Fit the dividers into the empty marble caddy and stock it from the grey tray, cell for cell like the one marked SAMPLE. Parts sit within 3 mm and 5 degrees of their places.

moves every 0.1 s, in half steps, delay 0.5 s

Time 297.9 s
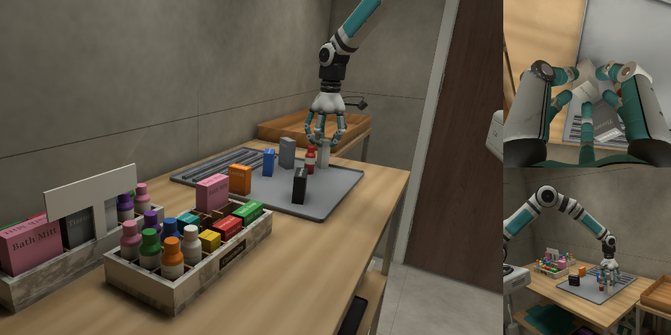C519 R561565508500600499406500467047t500469647i530490647m519526647r481526647l471490647e602438440

Rt500506500i494502500m496495500r503495500l505502500
Rt500505500i494502500m496495500r503495500l505502500
Rt500506500i494502500m496495500r504495500l505501500
Rt500501499i494502499m496494499r504495499l506502499
R500498498t500500499i494502499m500499499r501499499l501500499
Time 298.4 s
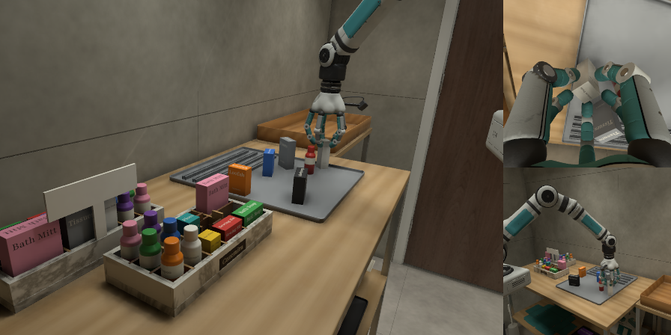C519 R561565508500600500406500467039t500473647i527491647m516522647r483523647l474492647e602438440

Rt500508496i491503495m494491494r506492495l509503495
Rt500515494i484505491m490485490r510486491l517505491
Rt500519491i478507486m486480486r514480487l523507487
Rr512481487l523507487
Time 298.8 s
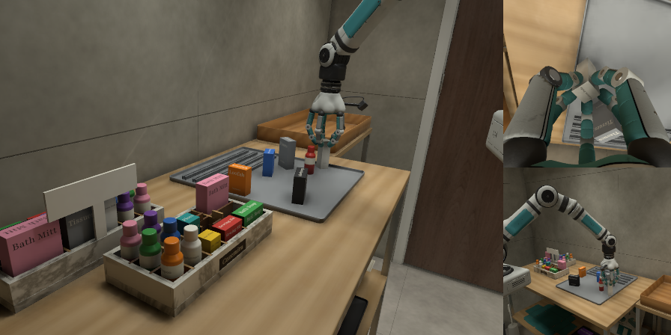C519 R561565508500600500406500467029t500478648i521493647m513519648r486519648l479493647e602438440

Rm488480487
Rm494481490r506482490
hold
hold
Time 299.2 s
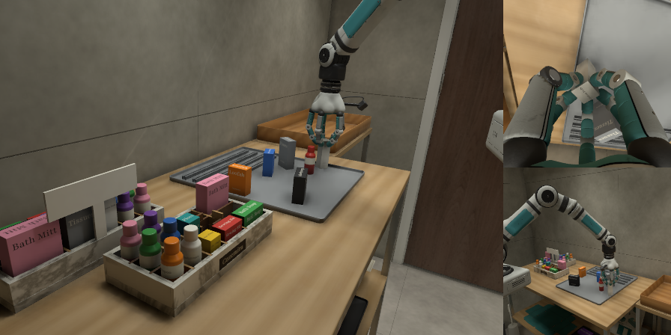C519 R560565508500600500406500467026t500479647i519494647m511517646r488517646l480494646e602438440

R502484499i478506486m494480489r505481489
R502468499
R500454498m495480489r504480489l522506486
R500450498
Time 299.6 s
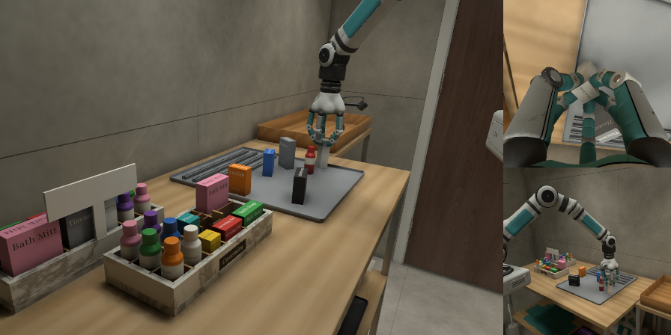C519 R560565508500600500406500467023t500479647i519495646m508516646r492517645l480494646e602438440

R500464498t500518490i478506486m497480489r503481490l523506486
hold
hold
Rm498480490r502480490l523507486
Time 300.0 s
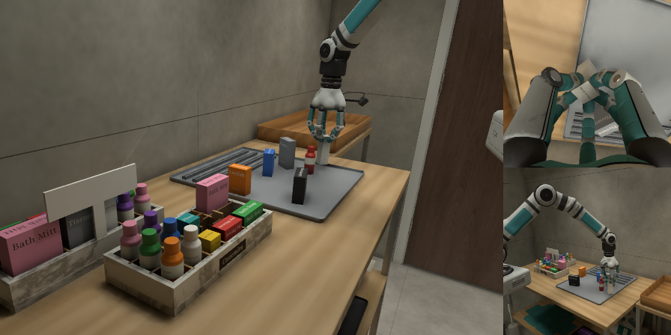C519 R561559508500600500406500467022t500479647i518494646m508516646r491516645l480494646e603435438

R500492498
R500472494
R493450486m499480491r501480491
R476436463500496500500
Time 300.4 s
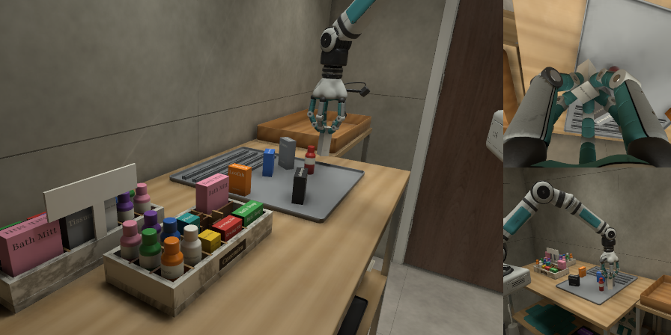C519 R560555508500600500406500467022t500479647i518494646m508516645r491516645l480494646e604434437

R458434438500490500500
R441450415500486500500m500479491r500480491
R433470400500486500500
R430484395500486500500
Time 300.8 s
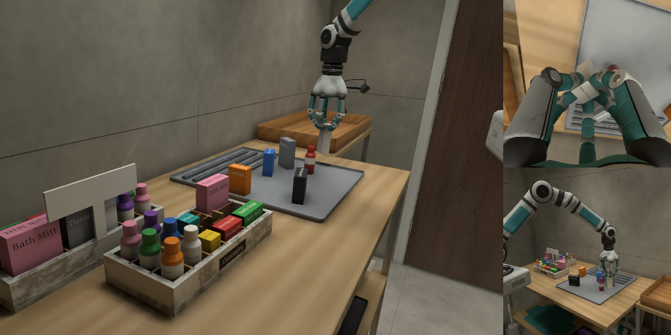C519 R560549507500600500406500467022t500479647i518494646m508516645r491516645l480494646e605431434

R429490397500484500500m501479491r499480491
R429492397498484500500
R428494395498484501500
R428492395500482502500
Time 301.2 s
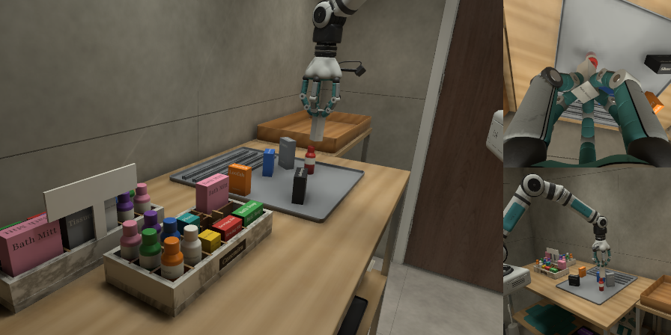C519 R547539489500600500409500459023t500478647i519494646m509516646r490516646l480494646e604424422

R429492397500482502500
R429492397498482500500t500519489i477506485m502480491l523507485
R429492397498482500500
R429492397498482501500
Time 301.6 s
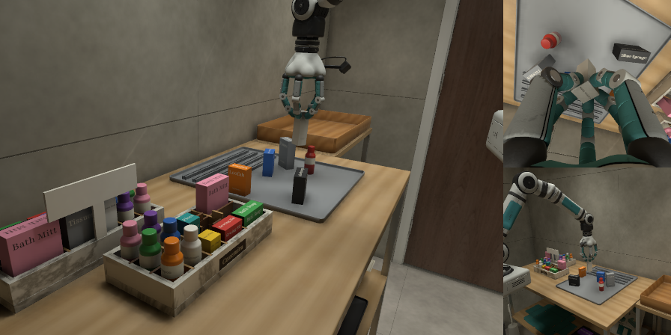C519 R531538467501600500414501448023t500478647i518494646m509516646r490516646l480494646e599421413

R429492397498482501500
R429492397500482502500
R429494397500482502500
R429492397498482501500
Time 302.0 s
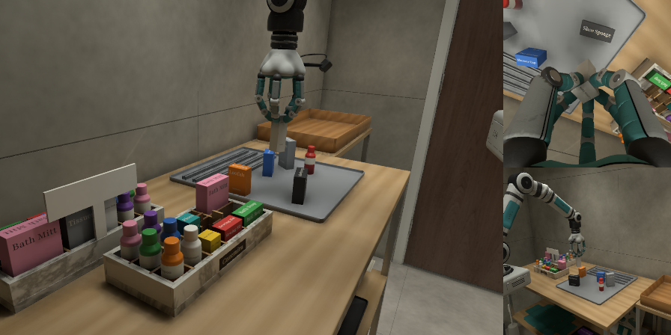C519 R515536444501600500423501437023t500478647i518494646m509515646r490516646l480494646e593422404

R429492399498484500500
R429492399500484500500
R431494400500484502500
R434494403498486501500r498481491
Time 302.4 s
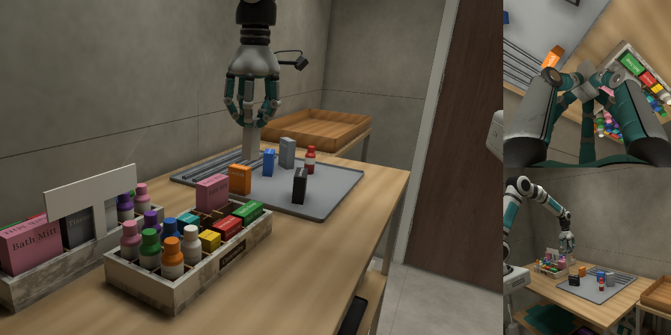C519 R499535421500600501432501427023t500478647i518494646m509515646r490516646l480494646e586425397

R438494410498488501500
R447502423500490502500
R460512440500492502500
R476522465
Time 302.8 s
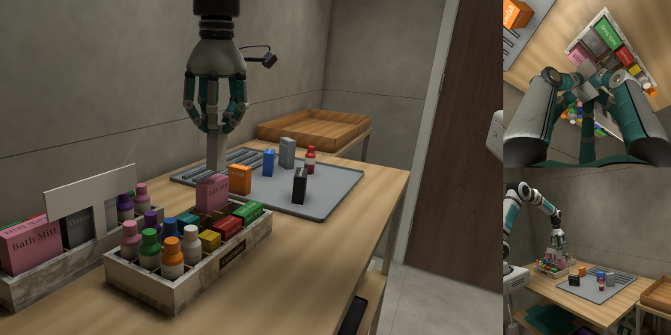C519 R483534398501600501442501419023t500478647i518494646m509515646r490516646l480494646e576432389

R489528485498498501500
R499518496
Rt500520489i476506485m502481492r498482493l523506486
hold
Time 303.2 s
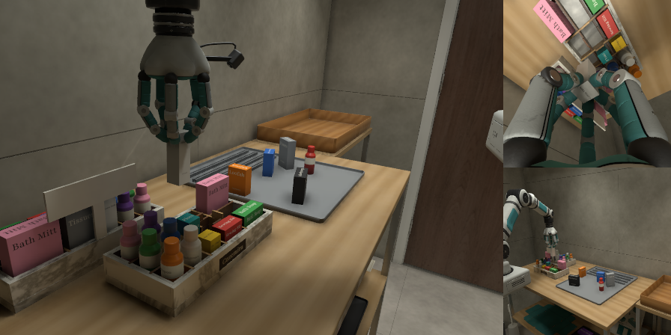C519 R471535381501600500448501414023t500478647i518494646m509515646r490516645l481494646e568441382

hold
R502498500
hold
R504508501502500500500
